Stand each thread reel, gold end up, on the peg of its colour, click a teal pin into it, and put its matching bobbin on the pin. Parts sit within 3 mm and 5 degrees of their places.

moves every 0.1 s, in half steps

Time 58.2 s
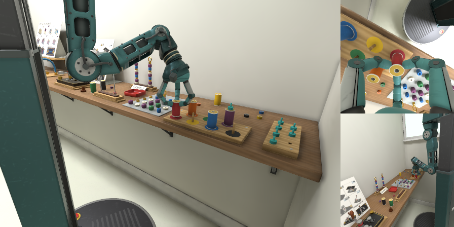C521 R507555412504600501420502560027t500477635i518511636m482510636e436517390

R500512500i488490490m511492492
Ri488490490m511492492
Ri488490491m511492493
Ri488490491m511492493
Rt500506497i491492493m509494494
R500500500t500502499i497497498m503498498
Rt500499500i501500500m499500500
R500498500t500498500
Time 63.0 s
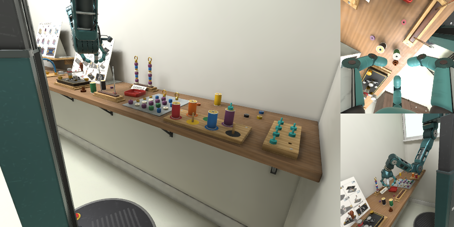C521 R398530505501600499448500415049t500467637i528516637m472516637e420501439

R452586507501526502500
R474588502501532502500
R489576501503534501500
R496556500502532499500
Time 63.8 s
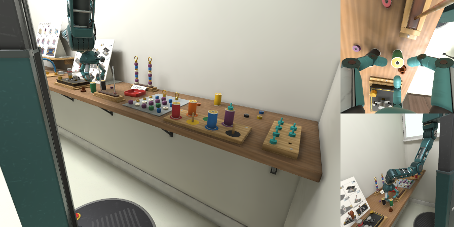C521 R393553506500600500418500442049t500467637i528516637m472516637e415498440

hold
R500500500
hold
R500502500t500503499i498499499m502499499
R502510499t500505499i496498499m504498499
R501520497m504498500
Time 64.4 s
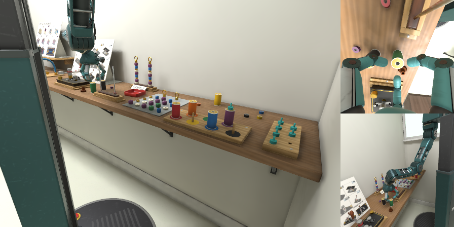C521 R393554506500600500418500443045t500470637i527516636m473515636e414498441

R501526497i496498500m504498500
R500526500t500506500i496498500m504498500
R500520500i496498500m504498500
R500510500t500504500i496498500m504498500
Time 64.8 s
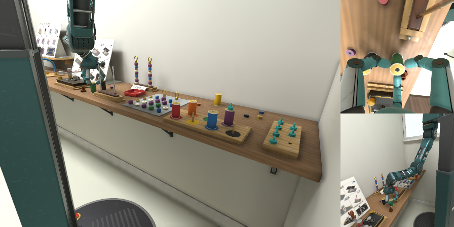C521 R393559505500600500418500443034t500476636i522513636m478513636e415498440

R500504500t500502500i496498500m504498500
Rt500502500i496498500m504498500
Rt500498500i499500500m501500500
R500500500t500502498i495497497m505497497
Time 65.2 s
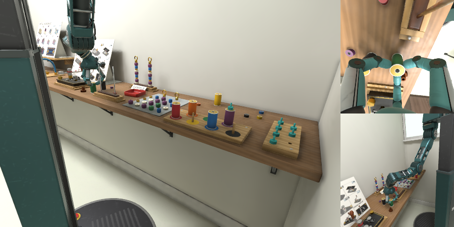C521 R393559505500600500418500443030t500476636i520512637m480511637e414498440

R502494499500492500500t500506496i490494493m510494493
R502484499500482500500t500510495i487492491m513492491
R500474500500476500500t500508495
R500466500500474500500
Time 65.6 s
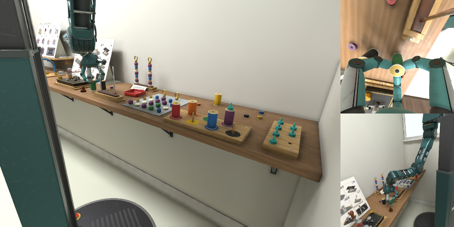C521 R393556505500600500426500432027t500478635i519511635m482510635e416500439

R502450499500468500500
R504434498500464500500
R512418496500464500500
R520406494500466500500
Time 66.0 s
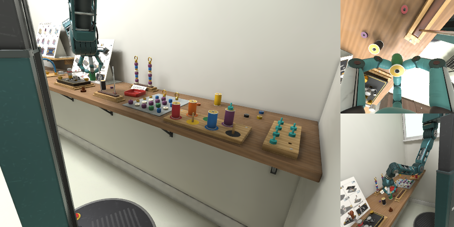C521 R395540505500600500446500416027t500478635i519511635m482510635e418502436

R536406491500474500500
R554416483498480501500
R576442477
R592470473
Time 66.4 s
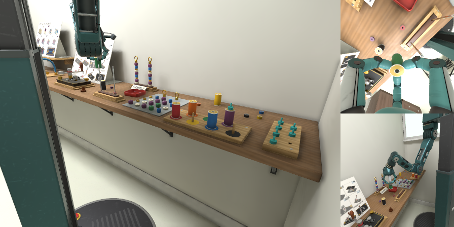C521 R407525501500600500457500410027t500478635i519511635m482510635e423504436

R601488468499504498500
R604496466499508498500
R603500465499514498500
R602500466500518500500
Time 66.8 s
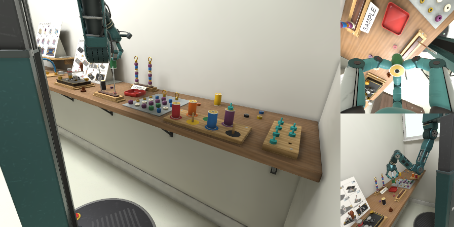C521 R427524495500600500452500413027t500478635i519511635m482510635e433509431

R600500462500520500500
R601500459499522498500
R600500458499526498500
R598500454499528498500
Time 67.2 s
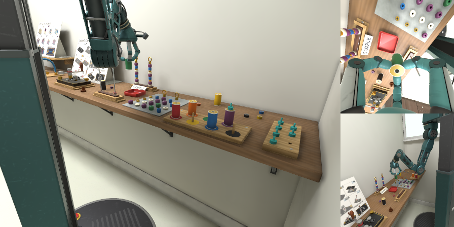C521 R451524485500600501436500423027t500478635i519511635m482510635e442512425

R595500453499530498500
R593500450499532498500
R593500445499534498500
R592500443499536498500
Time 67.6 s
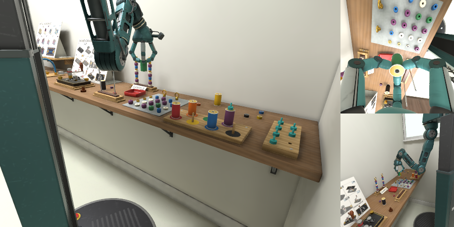C521 R471524474500600500419500441027t500478635i519511635m482510635e448514419

R589500441499538498500
R586500440499538498500
R582500437499538498500
R581500435500536500500
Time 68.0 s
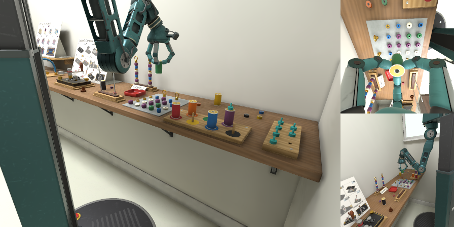C521 R489524460500600500406500466027t500478635i519511635m482510635e453515414

R580500432500536500500
R579498430499538498500
R577498427497538499500
R576498425497536499500
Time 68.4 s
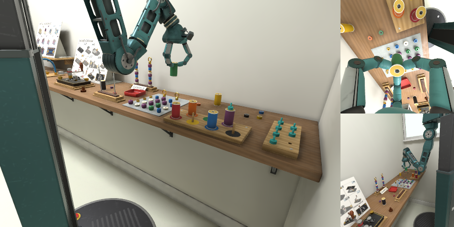C521 R506524445499600500400499493027t500478635i519511635m482510635e458515411

R575500423499534498500
R574500421499532498500
R571500420499530498500
R571500420499526498500
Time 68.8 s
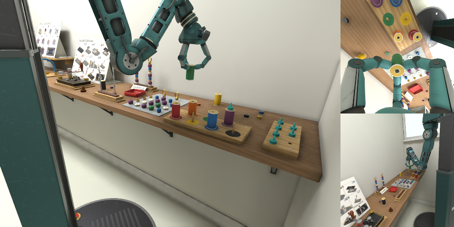C521 R521524428499600501401499516027t500478635i519511635m482510635e464514408

R570504419499522498500
R567514420497518499500
R557538432
R547562447499498498500
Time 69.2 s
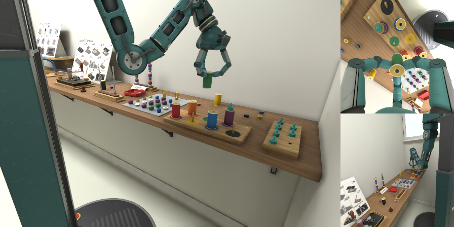C521 R535530412499600500403499526027t500478635i519511635m482510635e470513403

R528574467499488498500
R512570485498482496500
R503554496498482496500
R501534502501484497500
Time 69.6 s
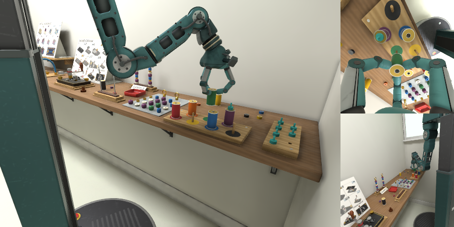C521 R537542409500600500401500515027t500478635i519511635m482510635e463515399

R501518502
hold
hold
hold
R499506503
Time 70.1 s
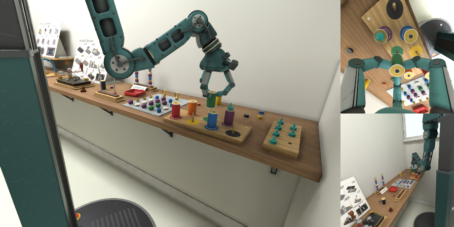C521 R537544409500600500401500512027t500478635i519511635m482510635e462516399

R500514504
R501520502
R500520500
R500526500
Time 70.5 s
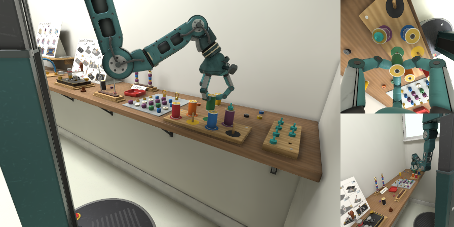C521 R538547409500600500401500512027t500478635i519511635m482510635e460516398

R500530500
R500530500
R500526500
R500522500
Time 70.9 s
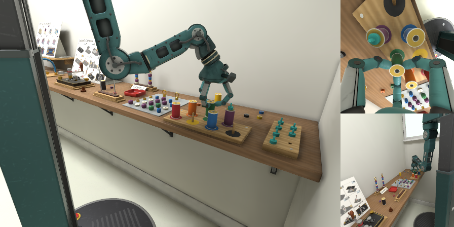C521 R538554409500600500401500512027t500478635i519511635m482510635e458516398

R500518500
R500512500
hold
hold
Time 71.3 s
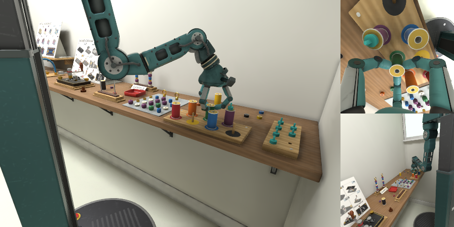C521 R538556409501600500401501512027t500478635i519511635m482510635e458517398

Rt500504498i494496497m506497497
R500500500t500501500i499500500m501500500
R500498500t500499500i501500500m499500500
Rt500498500i501501500m499501500
R500496500t500498500i502501500m498501500
R500490500t500497500i502501500m498501500
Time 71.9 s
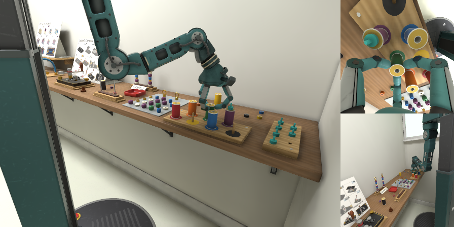C521 R537556409500600500401500512032t500475635i521512636m480512636e458517398

R500478500t500492501i508504501m492505500
R503468505m492504501
R509460522
R517460545t500498501
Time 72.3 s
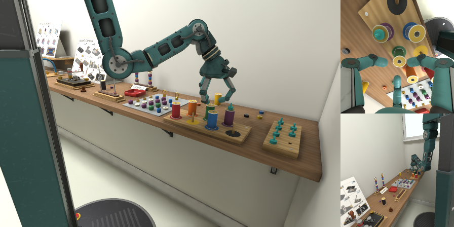C521 R539548412501600500401501512048t500468636i528516637m473516637e460516399

R527472574498502501500
R534488593
R539498601500502500500
R540500603500504500500
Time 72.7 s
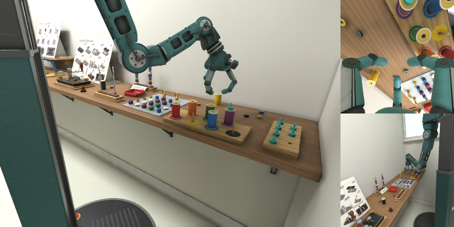C521 R546546432500600499401500514049t500467637i528516637m472516637e471512407

R538500604
R537498602502502499500
R538500600502502499500
R535502594
